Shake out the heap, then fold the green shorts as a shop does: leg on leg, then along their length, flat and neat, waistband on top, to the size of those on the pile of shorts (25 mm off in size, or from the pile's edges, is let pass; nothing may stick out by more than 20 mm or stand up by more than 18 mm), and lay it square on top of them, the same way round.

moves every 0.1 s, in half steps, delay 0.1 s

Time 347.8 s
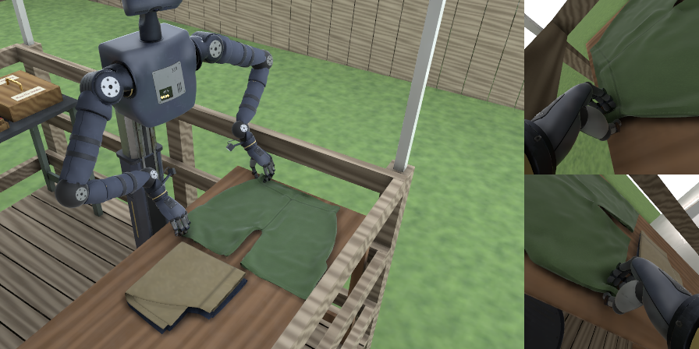C536 R428801581502600499584498446020t516533622i521567624m504569624r488568621l472570609e361724533 L503801659502600498416503554026t516472623i521430625m504430624r488431622l472429609e502701731

R504502497t504528486i499482494m500490497r500496500l500496500 L503506499t503466486i500518494m500509497r500503500l500504500
R504502497t503519490m501492499r500495500l500495500 L503506499t504462481i500521493m500511497r500504500
R505502496t502515493i499487496m501495500 L503504499t503475486i499517494m500509498r500504500l500504500
R505502496t503518491i500484495m500494499r500496500l500496500 L503504499500500500500t503482490i499516495m500507499r500504500l500504500
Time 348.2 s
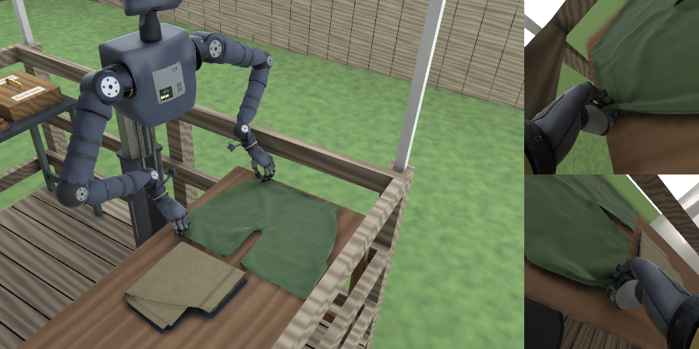C536 R429802580502600499584498446000t516547618i520561623m504560622r488563621l472565609e362724533 L503802658502600499416502554000t517451616i521439623m504438622r488434622l472432609e503702731

R505502496498500499500t502516493i500485496m500495499r500497500l500497500 L503504499t503482490m501507498r500504500l500504500
R505504496t503520489i500482494m500493498r500497500l500497500 L504506500t503480489i499518494m501508498r500504500l500503500
R505504496t503519490r500497500l500497500 L505506498500500500500i499519493m501509497r500503500l500503500
R507504495500500500500t503524486i499480492m500492497 L508506497501500498500t503479488m500509498r500503500l500503500
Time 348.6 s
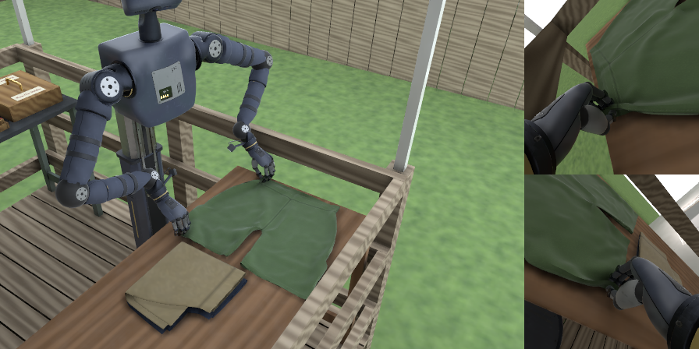C536 R429802580503600498584497446000t517546619i521561624m504559623r488559621l472561609e362724533 L504802658502600498416503554000t517451617i521439624m504440623r488439622l472437609e503702730

R508504493498500499500t503526485i499479492m500492497l501498500 L508506497499500497500t504478487i500520492m500509497
R507504495m501491497r500499500 L508506497i499520492r500502500l500502500
Rt504527484i499478491r500498500l500498500 Lt503477487
R503502499500500500500t504526484i495479491m501490496l500498500 L503504499m501508497r500501500l500501500
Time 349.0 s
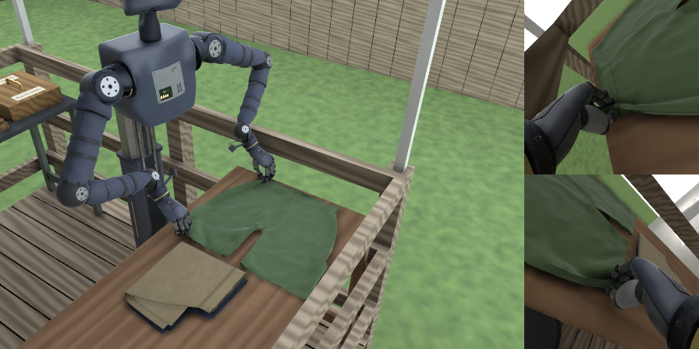C536 R431801579504600497584495446000t516549619i526557624m504558624r488557622l473559609e362724533 L505802657504600497416505554000t517451618i521439624m504441623r488442622l472440609e502702730

R500502500r500497500l500498500 Li499521492m501508497r500501500l500501500
Rt504525484m500489496l500498500 Lt504477486i500522491m501509496r500501500l500501500
Rt505526484i494481491 L503506504i501523491m500509496r500501500l500501500
Ri494480491 Lr500501500l500501500
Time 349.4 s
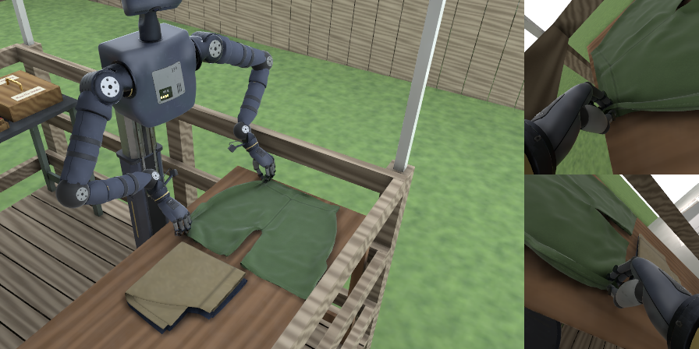C536 R431801579505600497584495446000t515549619i525557624m504558624r488554622l472556609e362724533 L505801657504600497416505554000t516450618i519438624m504442624r488443622l472441609e502702730

Rm501488495l500499500
Rr500499500 Lt503477486i492520492m501509496r500502500l500502500
Rt505526484i492483492 Li491517492
Li492519492m501510496
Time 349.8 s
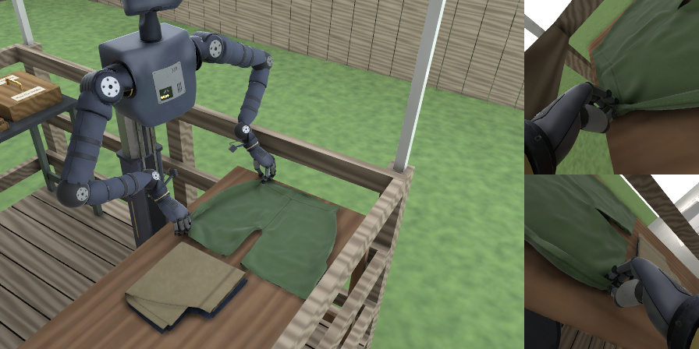C536 R431801579505600497584495446000t516550619i528554624m504558624r488553622l472555609e362724533 L505801657504600497416505554000t516448617i526442624m504443624r488445622l472443609e502702730

R500504500l500499500 Lt505478486i495522491r500501500l500501500
Rt504527483m500487495r500499500 Li494521491
R501498498 L502502501t505477486r500501500l500501500
R501488498 L504496502t505477485i496522490
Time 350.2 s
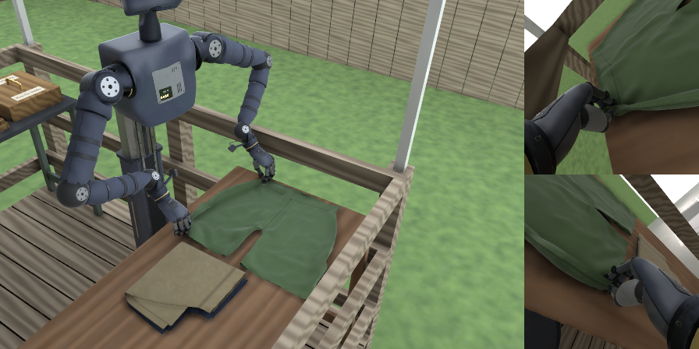C536 R431801579504600497584495446000t516551619i529553624m503558625r488552622l472554609e362724533 L505801657504600497416505554000t515448618i524441625m504443624r488446622l472444609e503702730

R505480496i491483492l500499500 L504490500m501511495
R506472497m502486494r500499500 L504484500t505477485i497523490r500501500l500501500
R505466496i493481491 L504478500i500525489
R505464496i498478490 L504474497501500498500m501512495
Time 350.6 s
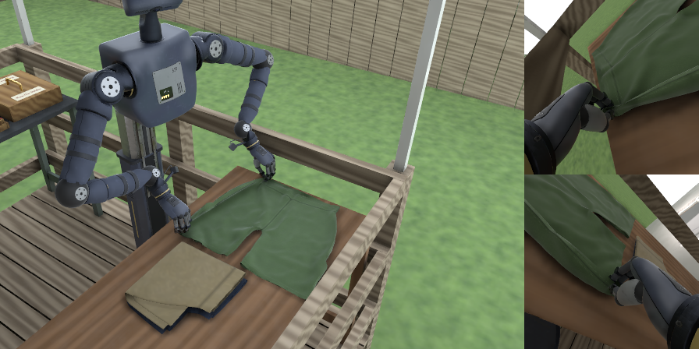C536 R432796578504600497584495446000t510554618i520556625m502560627r488552622l472553609e361722532 L506798656504600497416505554000t513447618i520439626m504442625r488447622l472445609e503700731

R507462495m503484492 L505472496t507476485
R511458492r500498500l501499500e506488488 L505472496m501513494
R511456492500502500500t509524484i497478489e507486486 L507470495i495525489r500501500l500501500
R511454492m502483492e506486488 L508468493m501513494
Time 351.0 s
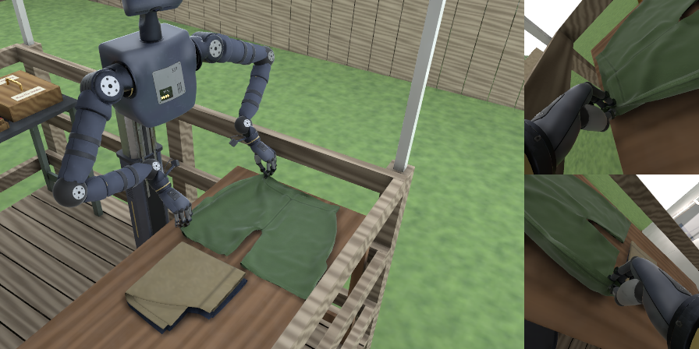C536 R434787577504600497584495446000t512553618i523555625m503560627r488552622l473553609e362719529 L507792655504600498416505554000t516447618i525440626m504442625r488447622l472445609e504697732

R514450490 L510466494t505475484
R514450490 L510466494
R517448489 L512464490i494525488r500501500l500501500
R521448486 L514464490i494526488m501513493
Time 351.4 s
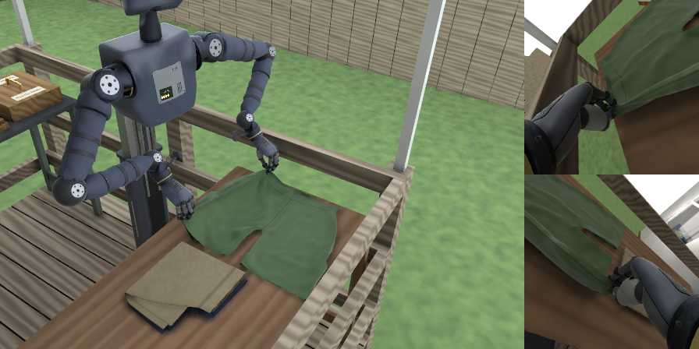C536 R437776574504600497584495445000t512553618i523555625m504560627r488551622l473552609e363717527 L509785654504600498416505554000t516447619i525440626m503443625r488448622l472446609e505692733

R524448483 L514464490
R528448481e521482482 L517464489m502513494
R531448480e526480480 L521466486t506475483
R532450478 L522468484
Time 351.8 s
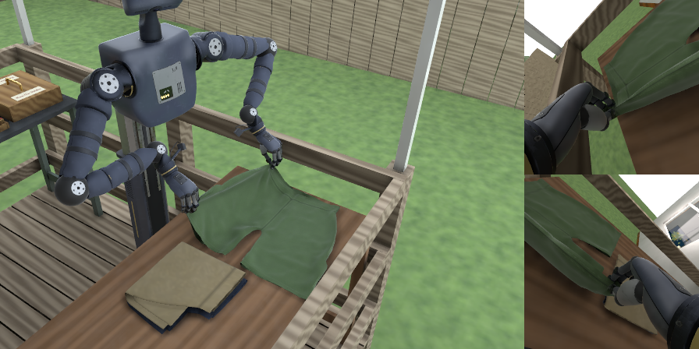C536 R443765570504600497584495445000t512553618i523555625m504560627r488551622l473552609e368713523 L513778651504600498416505554000t514447619i522440626m503443625r488449622l472447609e507689733

R535452476 L524468483
R538456475 L524468483
R541458474 L525470482
R542460472 L528472481
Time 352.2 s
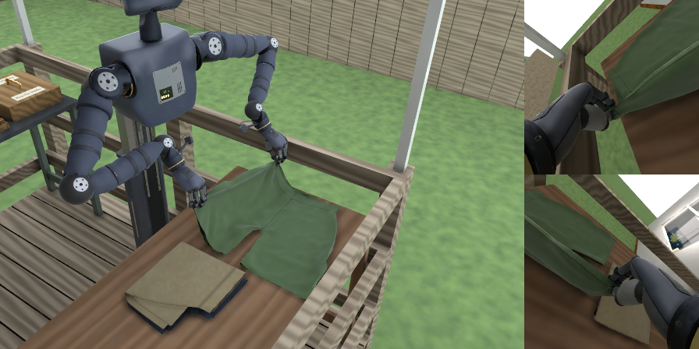C536 R451756565504600497584495445000t512553618i523555625m504560627r488551622l473552609e373709520 L518771647504600498416505554000t514447619i522439626m503443625r488449622l472447609e508686733

R542464472 L528476481
R542468472e525478486 L528478481
R542472472 L528480481
R543474470 L528484481
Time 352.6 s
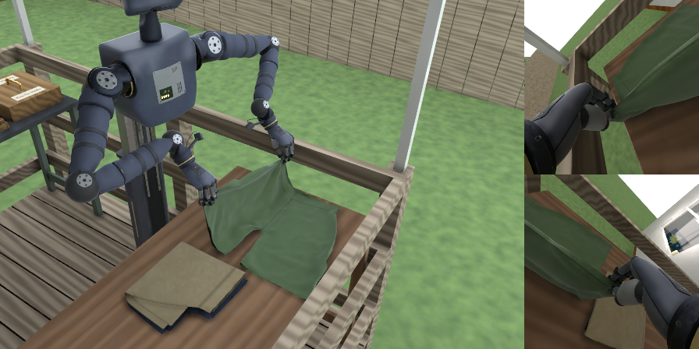C536 R461749559504600497584495445000t512553618i523555625m504560627r488551622l473552609e379705517 L525767643504600498416505554000t514447619i522439626m503443625r488449622l472447609e509686731

R542478472 L528486481
R539482473 L525486482
R536484474 L524488483
R535488476 L524492485
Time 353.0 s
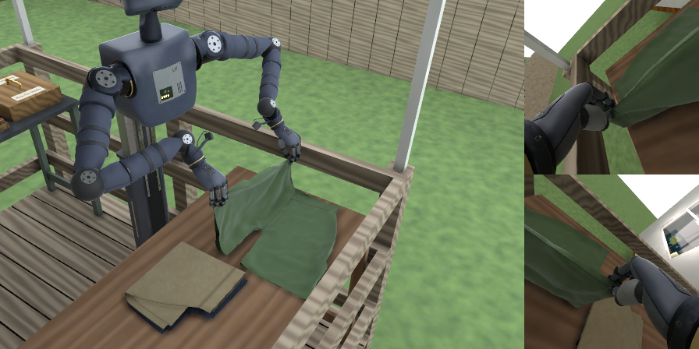C536 R469746553504600497584496445000t512553618i523555625m504560627r488551622l473552609e383702516 L530765639504600498416505554000t514447619i522439626m503443625r488449622l472447609e511687729

R534490477 L524492485
R532492478 L521494486
R528492481e515490497 L518494487
R526494484 L517496489
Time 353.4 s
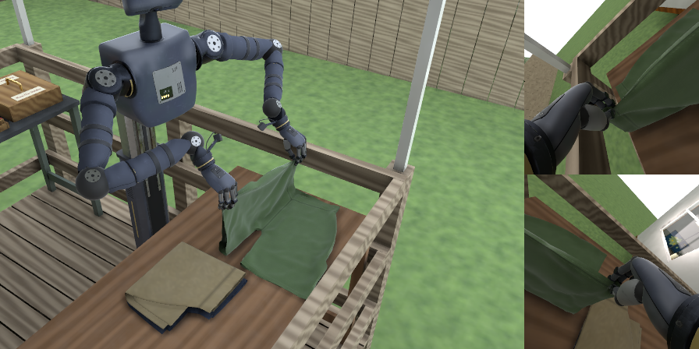C536 R477744548504600497584496445000t512553618i523555625m504560627r488551622l473552609e387701516 L535764636504600498416505554000t514447619i522439626m503443625r488449622l472447609e512689727

R522496484 L516496490
R519496485 L514496491
R514496490 L510496494
hold
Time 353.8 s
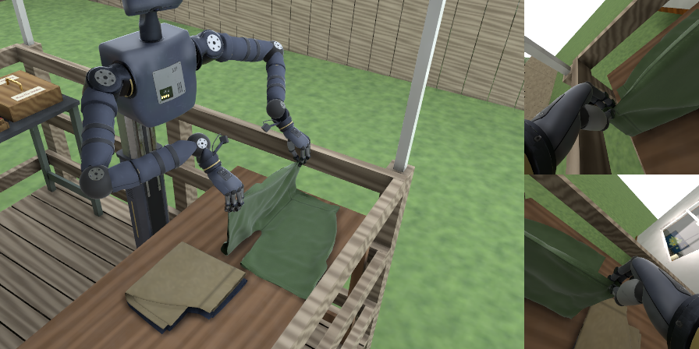C536 R481744545504600497584495445000t512553618i523555625m504560627r488551622l473552609e390700516 L538763634504600498416505554000t514447619i522439626m503443625r488449622l472447609e513690726

hold
hold
hold
hold
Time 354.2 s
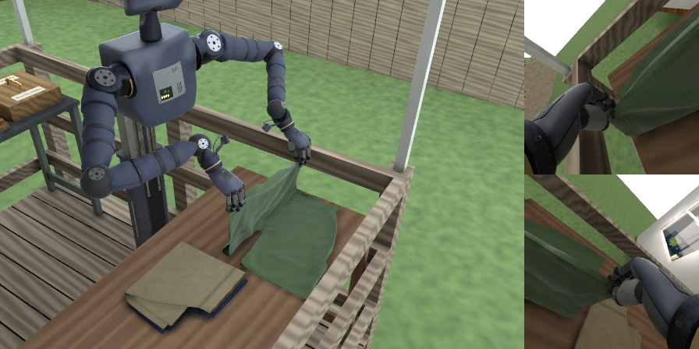C536 R481744545504600497584495445000t512553618i523555625m504560627r488551622l473552609e390700516 L538763634504600498416505554000t514447619i522439626m503443625r488449622l472447609e513690726

hold
L500498500
hold
hold
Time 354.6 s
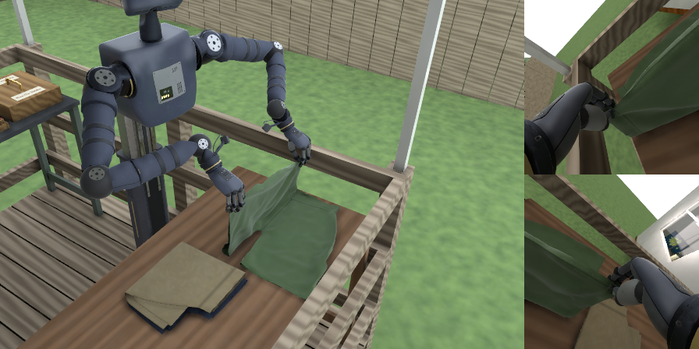C536 R481744545504600497584495445000t512553618i523555625m504560627r488551622l473552609e390700516 L538764634504600498416505554000t514447619i522439626m503443625r488449622l472447609e513690726

hold
hold
hold
hold
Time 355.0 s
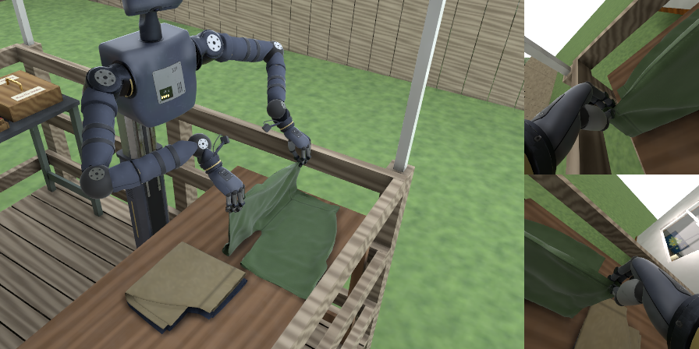C536 R481744545504600497584495445000t512553618i523555625m504560627r488551622l473552609e390700516 L538764634504600498416505554000t514447619i522439626m503443625r488449622l472447609e513690726

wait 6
R500496500
hold
R500496500e502504496 L500496500e504500500
Re503510495 Le504504500
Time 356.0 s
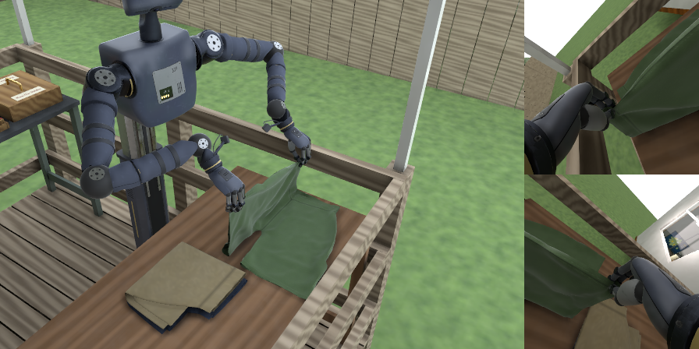C536 R481744545504600497584495445000t512553618i523555625m504560627r488551622l473552609e390701516 L538763634504600498416505554000t514447619i522439626m503443625r488449622l472447609e513690725

Re502514496 Le503512504
R500494500e505516496 Le500514504
Re505518496 Le500518504
Re505520496 Le500520504
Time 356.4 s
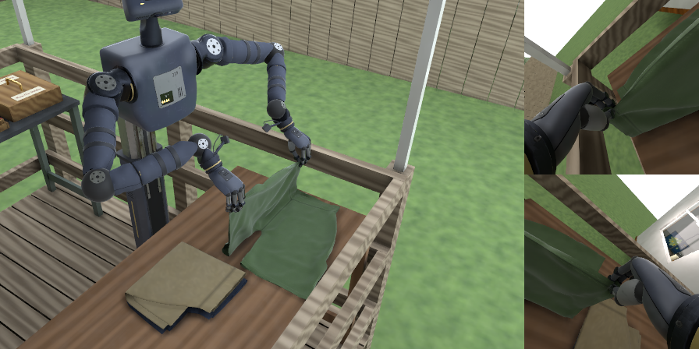C536 R481744545504600497584495445000t512553618i523555625m504560627r488551622l473552609e391704515 L538764634504600498416505554000t514447619i522439626m503443625r488449622l472447609e514693726

Re505520494 Le500520504
Re507522495 Le499522506
Re507522495 Le500524504
Re507522495 Le500524504
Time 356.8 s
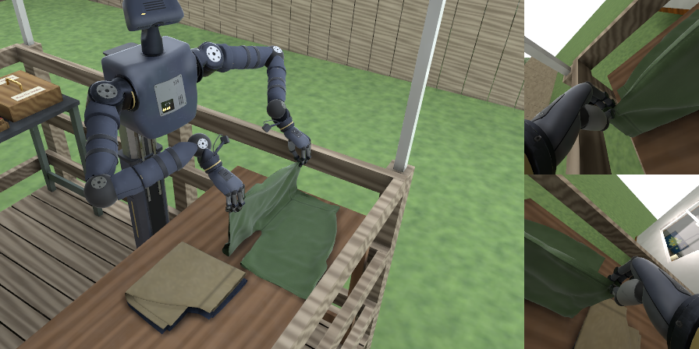C536 R481744545504600497584495445000t512553618i523555625m504560627r488551622l473552609e392709514 L538763634504600498416505554000t514447619i522439626m503443625r488449622l472447609e514698728

Re507522495 Le500526504
Re509524496 Le500526504
Re509524496 Le500528504
Re509524496 Le500530504
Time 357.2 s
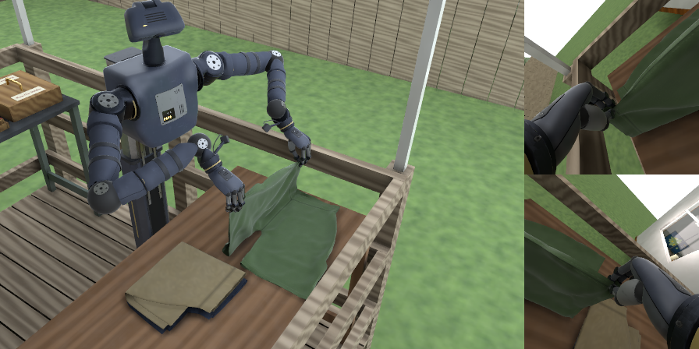C536 R481744545504600497584495445000t512553618i523555625m504560627r488551622l473552609e394714513 L538763634504600498416505554000t514447619i522439626m503443625r488449622l472447609e514703729

R500498500e508520497 Le499526502
Re505516498 Le499522502
Re504512497 Le500516500
L500500500
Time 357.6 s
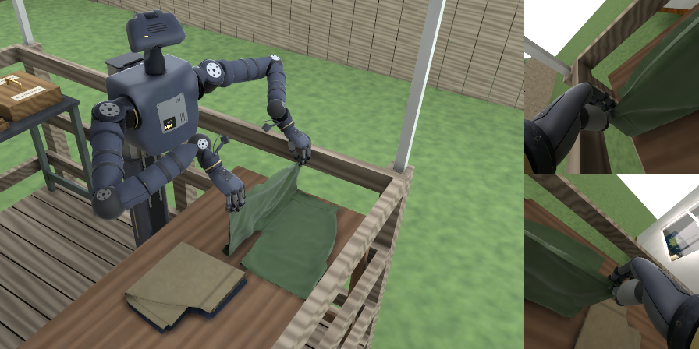C536 R481744545504600497584495445000t512553618i523555625m504560627r488551622l473552609e396717512 L538763634504600498416505554000t514447619i522439626m503443625r488449622l472447609e513708729

Re503508499 L500500500e500510500
hold
hold
hold
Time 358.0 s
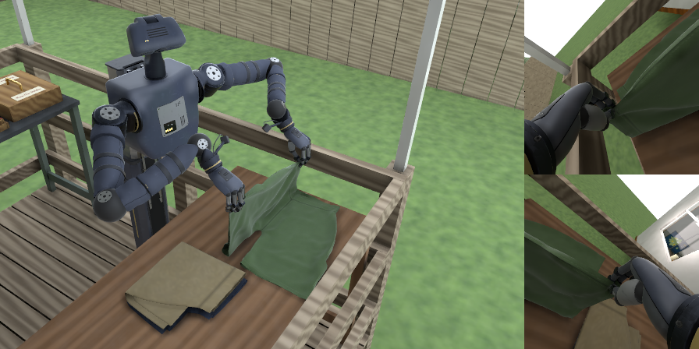C536 R481744545504600497584495445000t512553618i523555625m504560627r488551622l473552609e396718512 L538764634504600498416505554000t514447619i522439626m503443625r488449622l472447609e513709730

hold
hold
hold
hold
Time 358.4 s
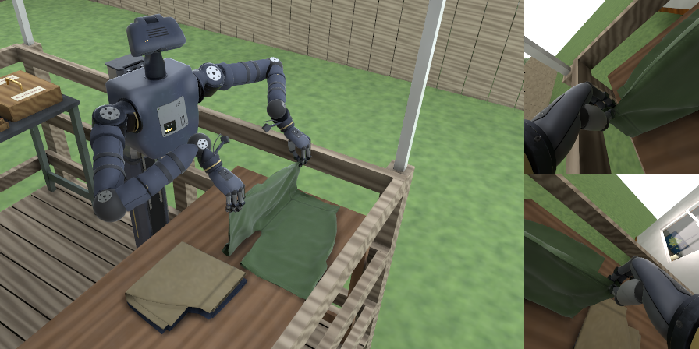C536 R481744545504600497584495445000t512553618i523555625m504560627r488551622l473552609e396718512 L538764634504600498416505554000t514447619i522439626m503443625r488449622l472447609e513709730

hold
R506500497 L504498497502500501500
R514500490502500501500 L510498494
R521502486 L514498491501500503500
